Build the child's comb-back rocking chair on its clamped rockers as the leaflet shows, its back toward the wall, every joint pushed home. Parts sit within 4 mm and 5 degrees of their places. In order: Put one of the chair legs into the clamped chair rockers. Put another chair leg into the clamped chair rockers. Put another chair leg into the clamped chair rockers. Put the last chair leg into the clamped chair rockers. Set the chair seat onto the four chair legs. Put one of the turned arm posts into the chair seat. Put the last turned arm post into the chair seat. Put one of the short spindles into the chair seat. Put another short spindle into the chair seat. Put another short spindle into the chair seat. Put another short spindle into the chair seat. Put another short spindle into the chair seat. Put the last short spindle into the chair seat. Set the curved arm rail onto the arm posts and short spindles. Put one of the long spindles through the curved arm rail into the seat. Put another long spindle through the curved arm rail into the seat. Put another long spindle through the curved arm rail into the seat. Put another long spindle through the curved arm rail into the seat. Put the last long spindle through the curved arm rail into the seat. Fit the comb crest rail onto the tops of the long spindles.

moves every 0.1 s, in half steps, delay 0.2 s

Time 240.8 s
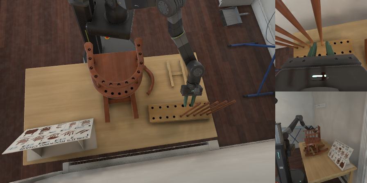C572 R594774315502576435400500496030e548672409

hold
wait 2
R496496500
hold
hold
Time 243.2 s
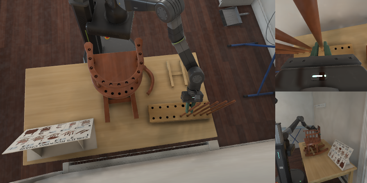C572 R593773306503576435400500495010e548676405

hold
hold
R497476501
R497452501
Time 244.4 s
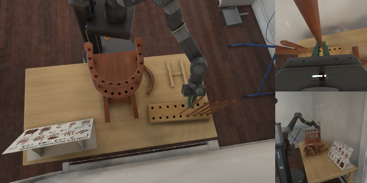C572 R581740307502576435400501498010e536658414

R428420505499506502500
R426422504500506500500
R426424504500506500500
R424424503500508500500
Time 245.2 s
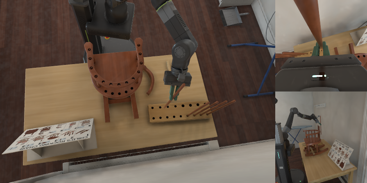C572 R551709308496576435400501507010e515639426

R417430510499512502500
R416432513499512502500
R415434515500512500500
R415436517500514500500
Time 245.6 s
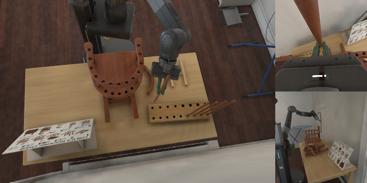C572 R533694310490576435401500515010e506633433

R416438520500514500500
R414442523499512502500
R411446526499510502500
R410450530500512500500
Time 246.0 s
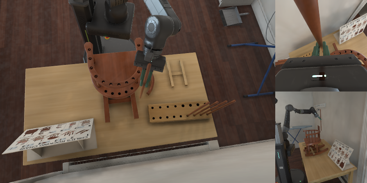C572 R514681314484575436403500525010e498629440

R410452535500510500500
R409456536500508500500
R407464538500508500500
R409474538499508502500
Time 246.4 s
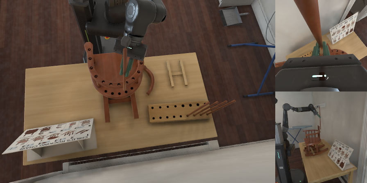C572 R491669323480576438405501532010e491626449

R419490534499506502500
R434508529502504501500
R459524519502504501500
R481530510
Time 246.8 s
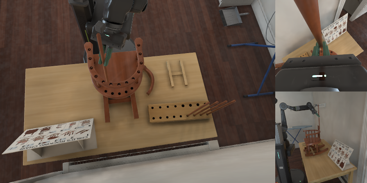C572 R474669329477576439407500536010e486624456

R493520506
R499506504
hold
hold
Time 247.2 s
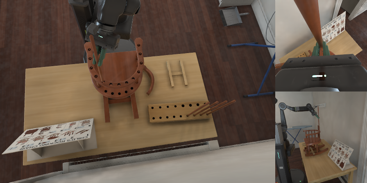C572 R473673330476576439407500536010e486624457

hold
hold
R503498503
R503500503
R503500503
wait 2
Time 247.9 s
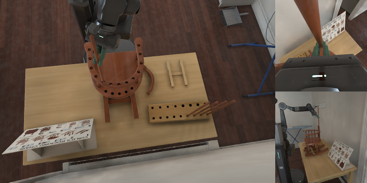C572 R473673330476576439407500536010e486624457

hold
R499508502
R499520502498500499500
R499526502
R500528504
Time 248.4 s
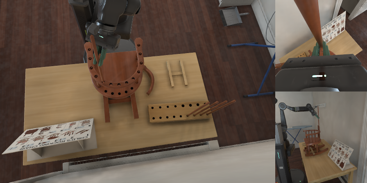C572 R473674330476576439407500536010e486624457

R501540503
R501552503
R501558503
R501560503
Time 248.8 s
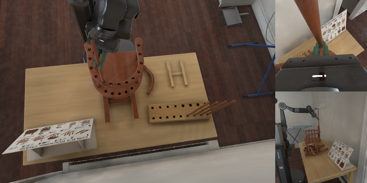C572 R473683330476575439407500536010e486624456

R501560503
R501560503
R501560503
R501560503
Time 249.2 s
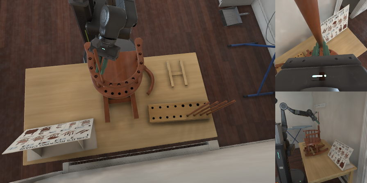C572 R473698330476575439407500536010e486625453

R501552503
R501544503
R501534503
R500528504
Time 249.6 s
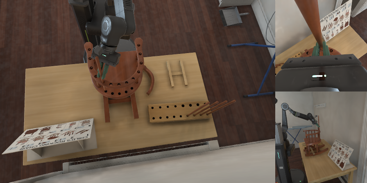C572 R473709330476575439407500537010e487626448

R501524503
R501522503
R501522503
R501518503
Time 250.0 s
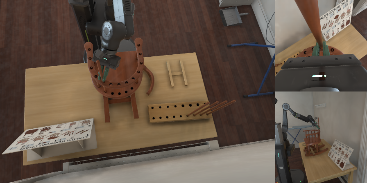C572 R473715330476575439407500536010e487627445

R501510503
hold
hold
hold
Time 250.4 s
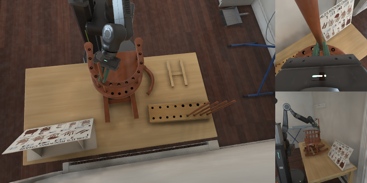C572 R473718330476575438407500536010e487627444

hold
R501504503501500498512
hold
hold
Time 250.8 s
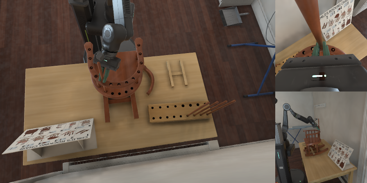C572 R473718330476575438407500536010e487627444

hold
hold
hold
hold
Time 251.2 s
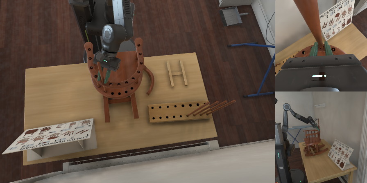C572 R473719330477575439407501536022e487627444

hold
R509498522
R519498546500500500508
R528498557
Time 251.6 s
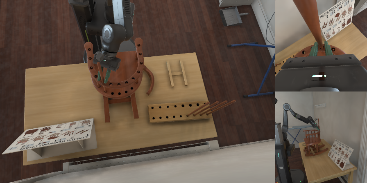C572 R473719330477576439407501536022e487627445

R536498552
R559496535
R584492516500498500500
R597490498
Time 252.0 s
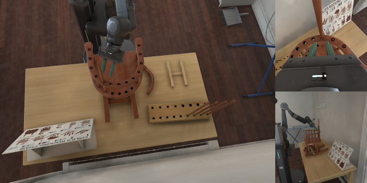C572 R480718341477575439407501537030e488625454

R602488485500496500500
R604494479500494500500
R603500477500494500500
R602512478500494500500
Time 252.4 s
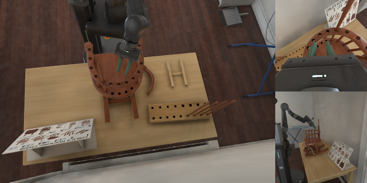C572 R502716340478575438406500534030e494626450

R601522482500494500500
R598532483500492500500
R596538485501490498500
R595544486501490498500
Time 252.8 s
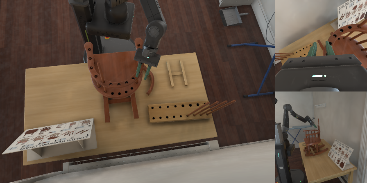C572 R527721334480575437404500529030e504630441

R592548489500488500500
R591554491498484499500
R589556491499484497500
R586558492501484498500
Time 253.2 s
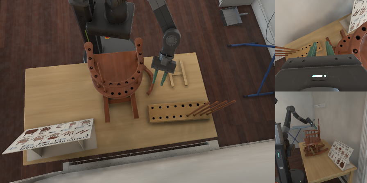C572 R548732331486575436402500521030e516636432

R586560494500482500500
R584562493500480500500
R584564493500480500500
R583562490498482499500
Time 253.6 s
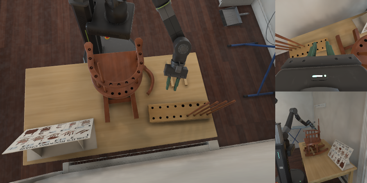C572 R565744329494576435400500509030e528645425

R583562489499482497500
R582560486501482498500
R583560484500484500500
R581558479500488500500
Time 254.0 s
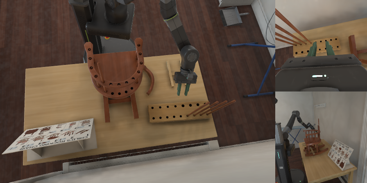C572 R584759326503576435400500496030e540657418

R573554472500490500500
R555536467499492497500
R533520470
R511504481
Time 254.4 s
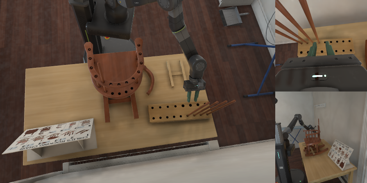C572 R601772320508576435401499487030e550672412

R502500494500498500500
hold
hold
hold
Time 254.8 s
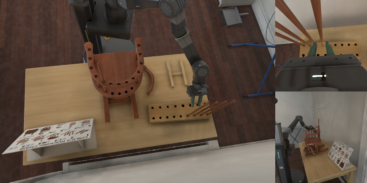C572 R604774316510576435401500485030e551675410

hold
R497496503
R495496502
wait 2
R499496502
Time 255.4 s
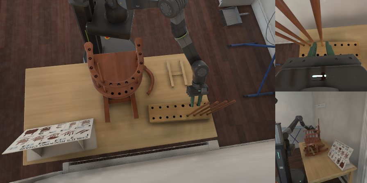C572 R604773316510576435401500485030e551675410

hold
R500496494
R501496481500502500500
R502498473
R504498474
R502496477
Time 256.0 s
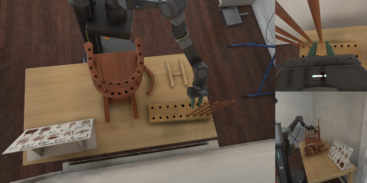C572 R604773312509576435401500486030e551677409

R501496479
R499498485
hold
R499496502498500499500
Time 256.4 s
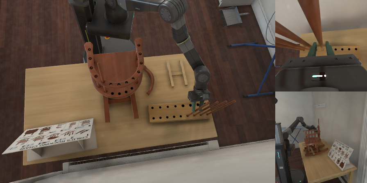C572 R605773307509576436401500486030e552680407

R499496504498500499470
hold
hold
hold
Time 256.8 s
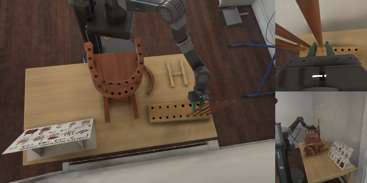C572 R605773307509575435401500486030e552680407

hold
hold
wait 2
R499474502
R499450502
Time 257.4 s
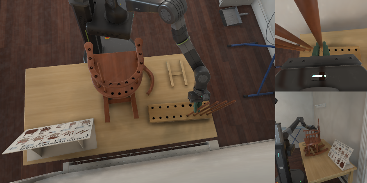C572 R605773307509575435401500486010e552680407

R497436501
R491432501
R473422503500502500500
R452412503500504500500
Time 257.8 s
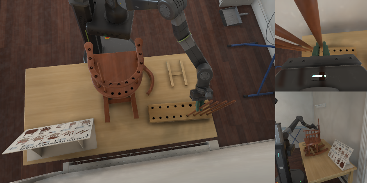C572 R604761307510575435401500486010e549673409

R437410504500506500500
R430412504500506500500
R428416505500506500500
R423418505500508500500
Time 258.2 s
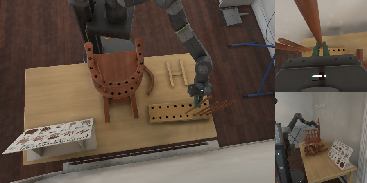C572 R592742308507575435401500489010e539660414

R421418505499508502500
R419420504499508502500
R419422504500510500500
R418422503500512500500
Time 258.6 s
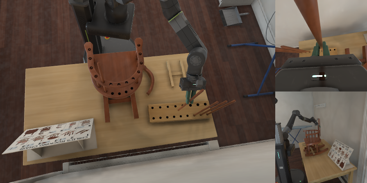C572 R573722309503575434400500496010e528648420

R416424507502512501500
R415424509500512500500
R415426511500512500500
R412428512500512500500
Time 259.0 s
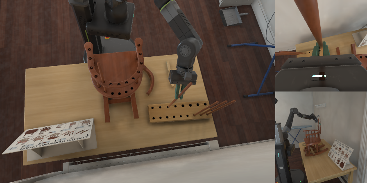C572 R557708310498576434400500503010e517639427

R412432514500514500500
R410434518499514502500
R408436519499512502500
R408436519500510500500
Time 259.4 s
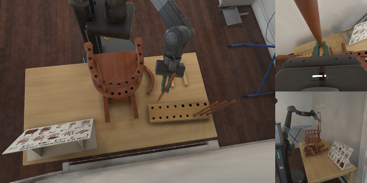C572 R537693312491576435401500513010e507633434

R407440521500510500500
R405444524500510500500
R405446526500508500500
R404450528500506500500
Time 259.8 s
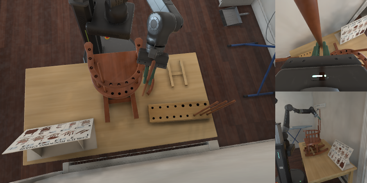C572 R517680317487576436402500520010e498628442

R403456530500506500500
R401462529499506502500
R408476528499506502500
R421492524
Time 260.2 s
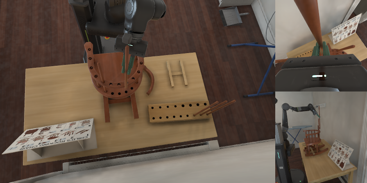C572 R495670323484575436403501524010e490625451

R447510516500502500500
R473524509502502501500
R492518505
hold
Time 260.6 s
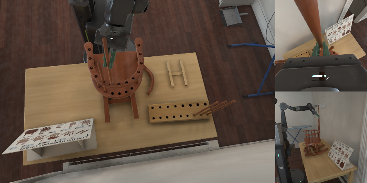C572 R482672326483576437404500526010e487624455

hold
hold
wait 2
R503500503
hold
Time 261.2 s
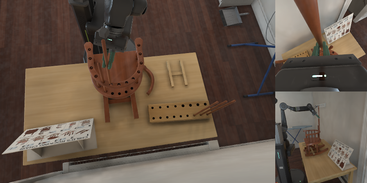C572 R482672327483576437404500527010e487624455

hold
hold
R501510503498500499500
R501520503
R500524504
